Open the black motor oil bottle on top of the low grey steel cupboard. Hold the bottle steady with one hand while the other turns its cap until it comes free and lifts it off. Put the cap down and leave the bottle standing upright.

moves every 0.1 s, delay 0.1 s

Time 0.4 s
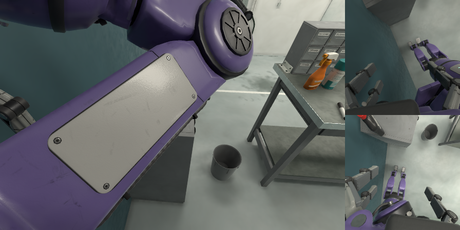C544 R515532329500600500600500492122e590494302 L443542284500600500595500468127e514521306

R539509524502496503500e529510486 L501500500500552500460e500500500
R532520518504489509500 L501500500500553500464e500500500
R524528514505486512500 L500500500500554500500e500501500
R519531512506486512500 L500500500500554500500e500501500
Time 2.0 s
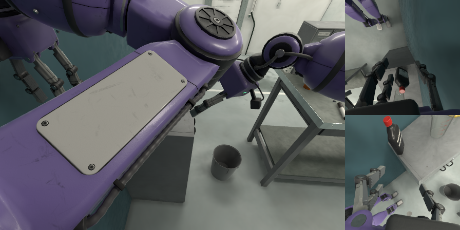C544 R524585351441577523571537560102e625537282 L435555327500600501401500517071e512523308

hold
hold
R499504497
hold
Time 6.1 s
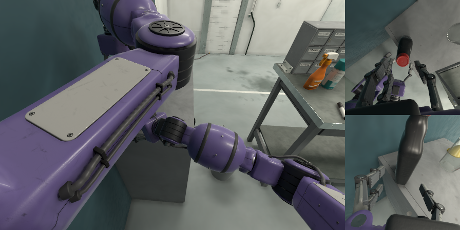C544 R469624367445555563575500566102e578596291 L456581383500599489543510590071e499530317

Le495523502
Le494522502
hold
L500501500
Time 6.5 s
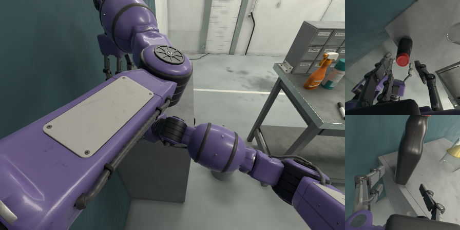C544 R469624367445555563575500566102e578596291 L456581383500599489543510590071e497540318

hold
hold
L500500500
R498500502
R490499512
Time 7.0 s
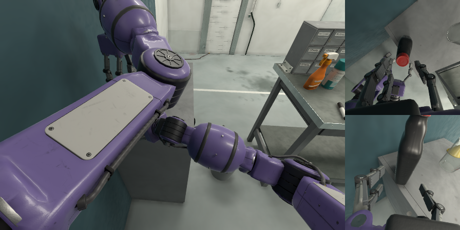C544 R469624367445555563575500566102e578596292 L456581383500599489543510590071e496541318

R481499523501501501500
R475502529
R474505529500500500500
R479504523
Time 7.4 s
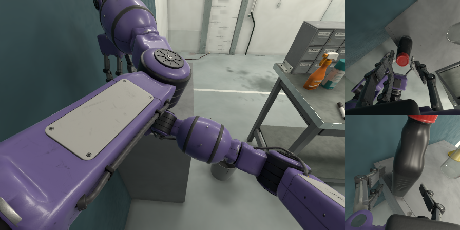C544 R460624377445554564576500565102e570594296 L456581383500599489543510590071e496541318

R487502515
R494501507
hold
hold
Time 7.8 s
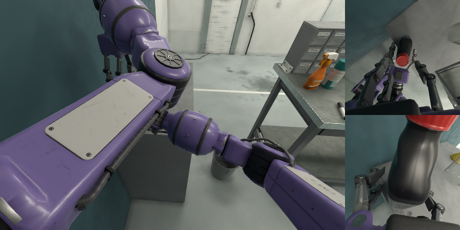C544 R455625383445555563576500565102e561591301 L456581383500599489543510590071e496541318

hold
R500500500500500500460 L500506500503500500500
R500500500500500500460 L501512500506500500500e514503492
R500500500500500500460 L501514499507500500500e515503491
L501510499506500500500
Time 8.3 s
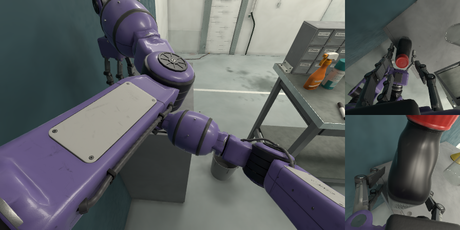C544 R455626383445555564576500565102e561591301 L456584383500600493543506590071e499542317

R500500500 L500507499504500500500
R500501500500500500460 L500505500e502509498
R500500500500500500460
R501500500500500500460 L500501500500500500500
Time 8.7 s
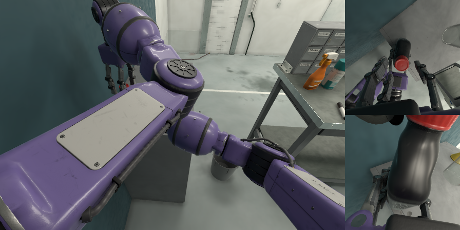C544 R455625383445554564576500565056e561591301 L457587383500600500543500590071e502544315

R501500500500500500490
R501500500500500500490
R500500500500500500490
hold
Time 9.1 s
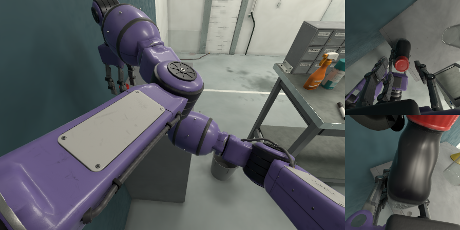C544 R455625383445554564576500565056e561591301 L457587383501600500543500590071e502545315

hold
hold
L501500500500500500460
L501499500500500500460
L501499500500500500460
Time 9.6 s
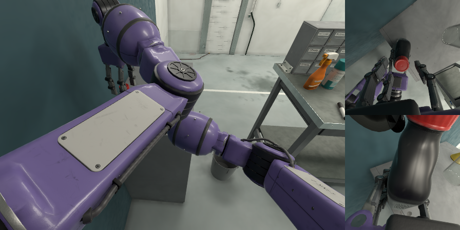C544 R455625383445554564576500565056e561591301 L457587383500600500543500590071e502545315

hold
L500500500500500500460
L500500500500500500460
L500500500500500500490
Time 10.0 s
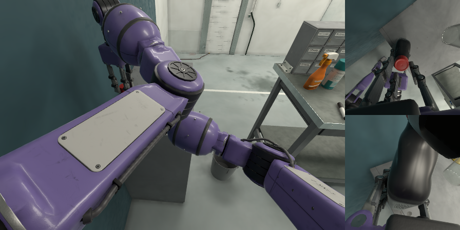C544 R455625383445554564576500565056e561591301 L457587383500600500543500590038e502545314

L500500500500498500490
L500500501500489500490
L501500503500477500500
L501500505500462500500
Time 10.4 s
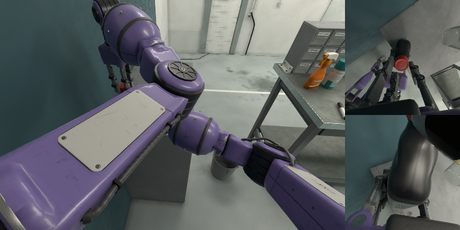C544 R455625383444554563575500566056e562591301 L457587383500600500537500593037e502545314

L500500506500450500500
L499500506500446500500
L498500506500447499500
L497500505500447499500
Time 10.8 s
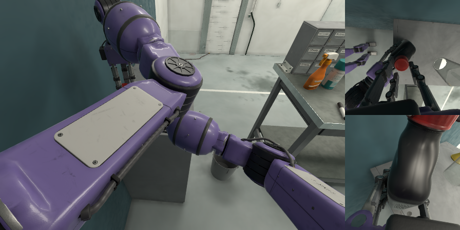C544 R455625383445554563576500566056e561591301 L457587385500600500470500595037e501543315

L496500505500447499500
L496500504500447499500
L495500503500447499500
L495500502500447499500
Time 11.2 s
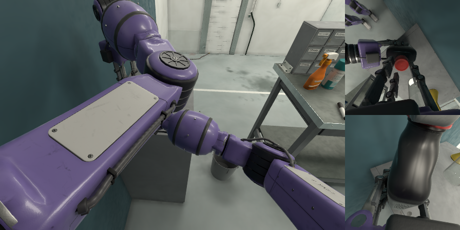C544 R455625383445554563575500566056e561591301 L455587387500600500410500543037e500541317

L495500501500447499500
L495500499500448499500
L495500498500448499500
L495500497500447499500
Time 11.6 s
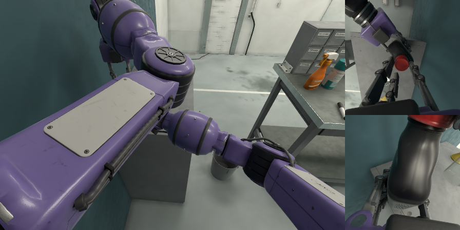C544 R455625383445554563575500566056e561591301 L453587387499600500407499464037e498539318

L496500497500447499500
L497500496501447499500
L498500495501447499500
L499500495501447499500
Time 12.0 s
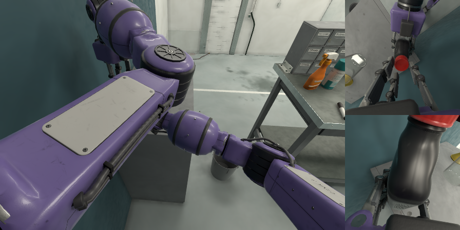C544 R455625383445554563575500566056e561591301 L451587385499600499462499407037e499538317

L500500495501447499500
L502500495501447499500e506495496
L503500495501447500500
L503500496501447500500e506502496
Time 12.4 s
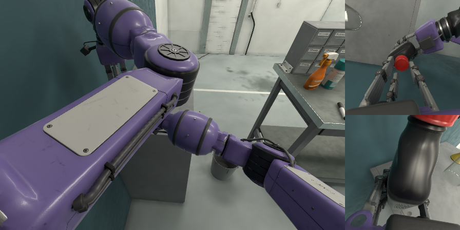C544 R455626383445554564576500565056e561591301 L451587383500600499541499409037e501537316

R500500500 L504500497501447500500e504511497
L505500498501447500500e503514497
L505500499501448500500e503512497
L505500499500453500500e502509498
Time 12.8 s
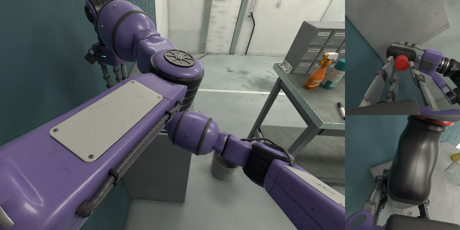C544 R455626383445554564576500565056e561591301 L453587381501600500595499468037e502540315

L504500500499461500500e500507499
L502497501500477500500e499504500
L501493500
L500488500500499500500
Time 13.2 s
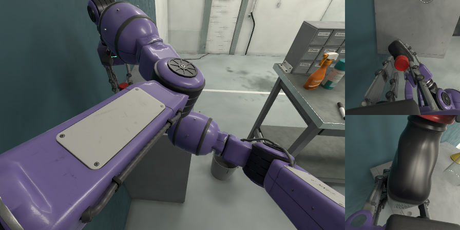C544 R455626383445554564576500565056e561591301 L455586381500600500597500524037e503543314

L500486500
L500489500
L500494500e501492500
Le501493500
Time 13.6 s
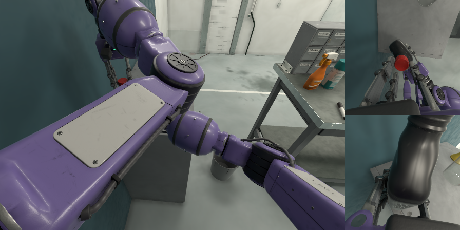C544 R455626383445554564576500565056e561591301 L455581381500600500597500525039e502541315

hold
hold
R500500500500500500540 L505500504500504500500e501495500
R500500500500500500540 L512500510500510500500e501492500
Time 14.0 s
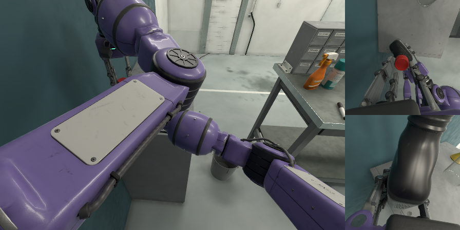C544 R455626383445554564576500565056e561591301 L455580381500600500597500525039e503539315

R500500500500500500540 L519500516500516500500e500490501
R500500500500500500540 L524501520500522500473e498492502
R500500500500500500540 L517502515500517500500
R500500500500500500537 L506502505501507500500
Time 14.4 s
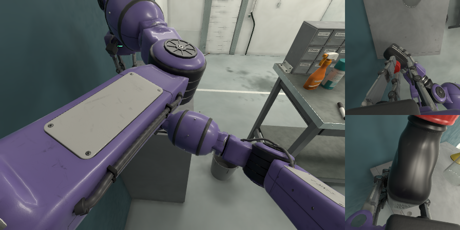C544 R455626383445554564576500565065e561591301 L462580388500600499600500501028e502535316

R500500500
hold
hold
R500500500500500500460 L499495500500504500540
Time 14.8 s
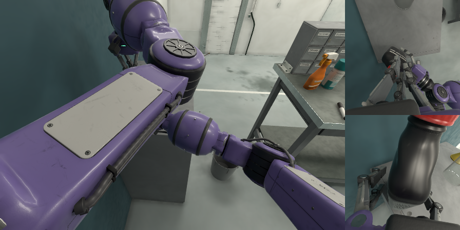C544 R455625383445554564576500565101e561591301 L464581389500600500600500495000e502535316

R500500500500500500460 L496491498500509500540
R500500500500500500460 L488490493500519500540
R500500500500500500460 L481493489500527500540e500490500
L478497488500531500540e500490500
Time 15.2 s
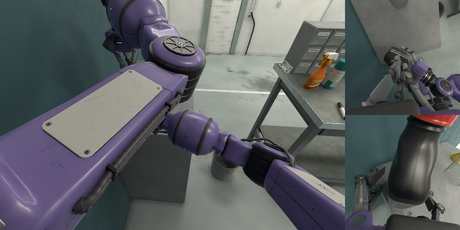C544 R455625383445554564576500565102e561591301 L461578387500600500598500479010e502534316

R500500500500500500460 L479500489500531500540
R500501500500500500460 L484505491500526501521
R500500500500500500460 L490506495500519501500
R500500500500500500490 L495510498499510501500
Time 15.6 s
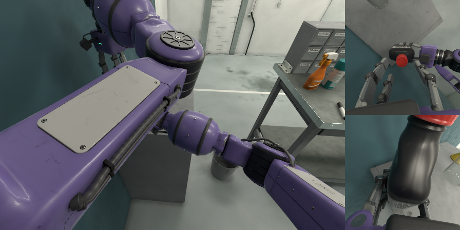C544 R455625383445554563576500566056e562591301 L453578383500600501579500439070e502533316

R500500500500500500490 L498513499499503500500
R500500500500500500490 L500514499
L500514500
L500511500
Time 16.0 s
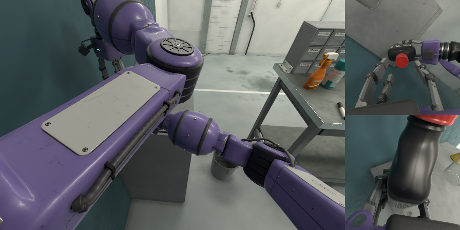C544 R455625383445554563576500566056e562591301 L451583382500600500573500432070e502535316

L500507500
L501503500
hold
L500500500
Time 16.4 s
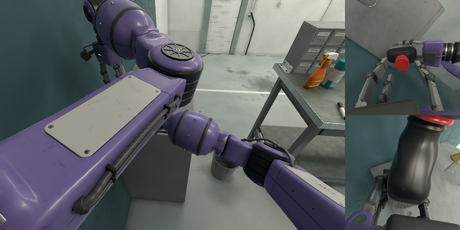C544 R455625383445554563576500566056e562591301 L452586382500600500573500432070e502537316

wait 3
L501500501500500500460
L501501502500500500460
L500501501500500500460
L500500500
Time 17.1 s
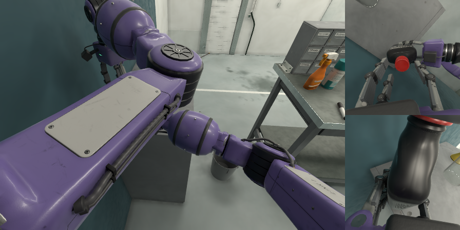C544 R455625383445554563576500566056e562591301 L452587382500600500573500432070e502537316

L500499500500500500460
L500500500500500500460
hold
L500500500501498501500
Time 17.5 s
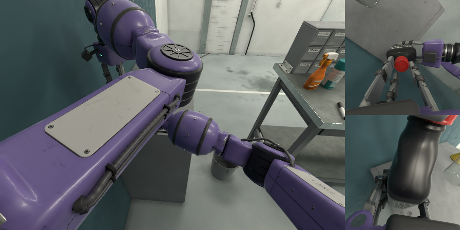C544 R455625383445554564576500566056e561591301 L452587382500600499573499432037e501537316

L501500500501489501500
L502499499500478500500
L503499499500462500500
L505499499501449500500e504504497
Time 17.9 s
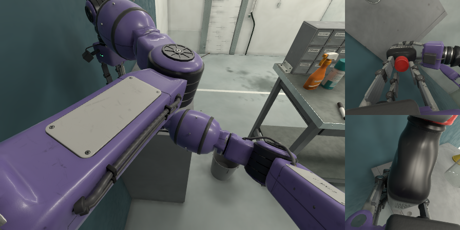C544 R455625383442554561573500568056e563590302 L452587382500600499581500442037e502537316

L506500499501449500500e503509498
L505499501501456500500e501509499
L503497502501474500500
L501493503
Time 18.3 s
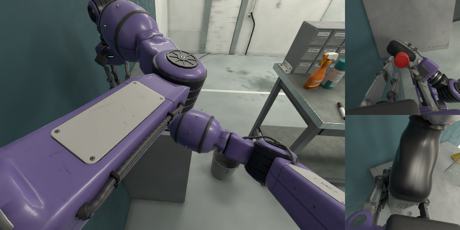C544 R456625384443554562575502566057e562590302 L454586381499600498600501506033e503540315

L501487503
L501481503
L502480503
L502490501
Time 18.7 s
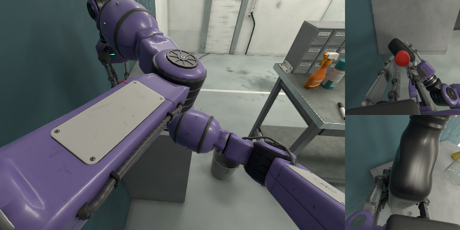C544 R456625383444555562576503565057e562590301 L454583381499600498599501514027e503539314

L500498500
L499499501
hold
hold
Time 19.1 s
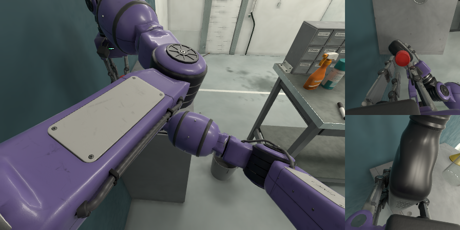C544 R455625383445553564576499565056e562592300 L455580381500600500599500514027e503537315

R499501500498500499540 L505500505500504500505e501494500
R499501500498500499540 L511500512500509500500e500488500
R500501500498500500540 L517499518500516500500e497490502
R500501500499500500540 L522501523501523500500
